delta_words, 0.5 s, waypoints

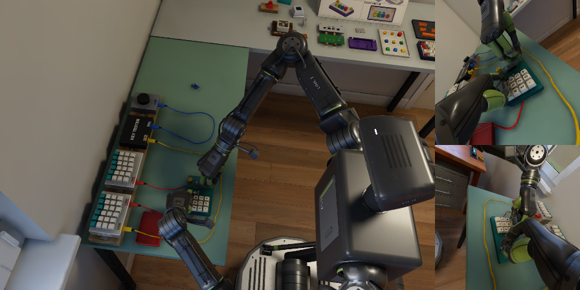R 30 1092 561, -1 100 -5, -69 -5 -73, 0, tips 21 44 121, 23 52 123, 6 61 125, -10 42 56, -22 42 51. L -61 1127 471, 1 99 10, -6 10 -99, 0, tips 33 -78 94, 29 -110 121, 6 -40 64, -10 -38 59, -22 -38 55. Base. Camera 1140, 4 84 55, 100 -4 0

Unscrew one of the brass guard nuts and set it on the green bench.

R left 3 up 1 away 2 ccw 25 tipleft 1t495505498i500499500m500493497r499500501l501500500 L down 9 near 3 tipnear 2t500499500i499513504r500500500l500500500 B500500500
